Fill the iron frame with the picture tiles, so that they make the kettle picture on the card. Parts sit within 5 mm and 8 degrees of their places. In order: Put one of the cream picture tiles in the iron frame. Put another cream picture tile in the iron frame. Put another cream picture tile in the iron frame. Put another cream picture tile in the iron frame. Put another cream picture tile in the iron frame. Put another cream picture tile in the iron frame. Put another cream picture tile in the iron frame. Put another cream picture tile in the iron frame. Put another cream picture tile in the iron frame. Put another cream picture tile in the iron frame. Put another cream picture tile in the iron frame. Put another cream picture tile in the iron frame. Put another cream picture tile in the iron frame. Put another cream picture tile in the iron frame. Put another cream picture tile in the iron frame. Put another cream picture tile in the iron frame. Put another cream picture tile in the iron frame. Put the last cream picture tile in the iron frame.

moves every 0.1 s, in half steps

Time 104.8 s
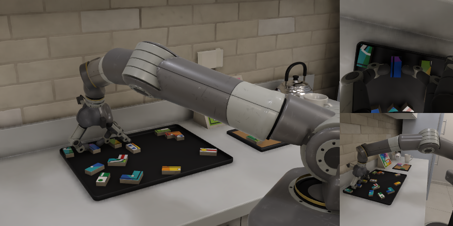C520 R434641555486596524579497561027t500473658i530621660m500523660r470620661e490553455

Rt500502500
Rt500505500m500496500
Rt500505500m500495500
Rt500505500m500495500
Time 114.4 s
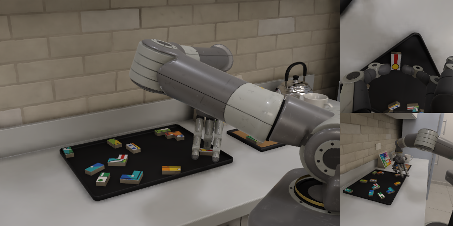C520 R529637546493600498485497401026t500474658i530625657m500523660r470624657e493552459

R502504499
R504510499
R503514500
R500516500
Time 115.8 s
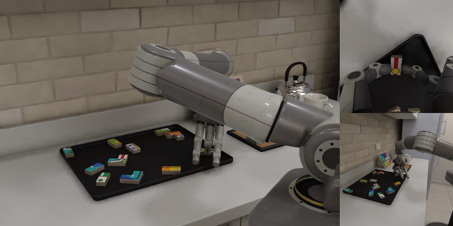C520 R530641546493600498485497401020t500477658i530625657m500520660r470624657e492554460

Rt500503500m500494500
Rt500500499i500499501m500497498r500499501
Ri500496503m500496498r500495504
Ri500494505r500493506
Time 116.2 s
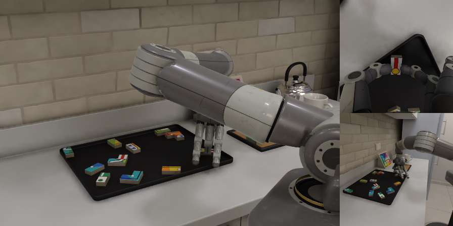C520 R530641546493600498485497401019t500477658i530622659m500519661r470622659e492554460

Ri500494505m500497498r500493506
R500498500t500503499i500492506m500496498r500493506
R500496500
Rt500503499r500498501
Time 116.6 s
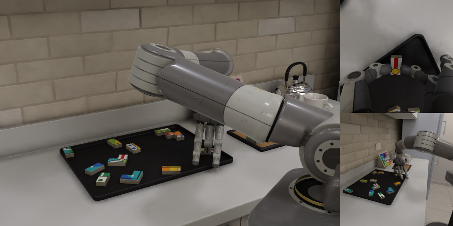C520 R530641546493600498485497401019t500477658i530614666m500519660r470615665e492554460

R500496500i500495503r500501499
R500492500
R502486499
R502482499
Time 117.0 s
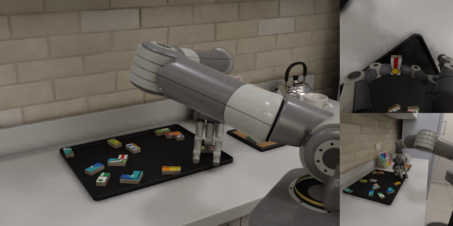C520 R530639546493600498485497401019t500477658i530610668m500519660r470612667e493553460

R500478500
R504478505
R516480510500496500500
R533482519498490501500
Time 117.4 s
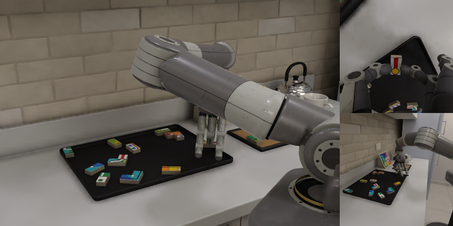C520 R532634547493600498487497401019t500477658i530610668m500519660r470613667e494550460

R551484531498486501500
R573490544500480500500
R592494554500474500500
R608496565500470500500
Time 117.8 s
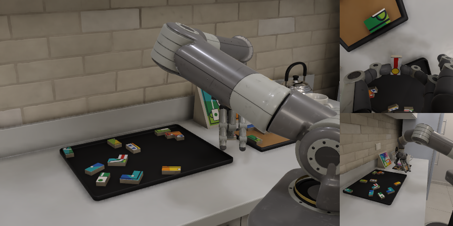C520 R550632558493600495504496400019t500477658i530610668m500519660r470613667e505545474

R616498569503468500500e581494589
R619500572503466500500e587502587
R617502570502466499500e596506582
R615504567502468499500e597512574
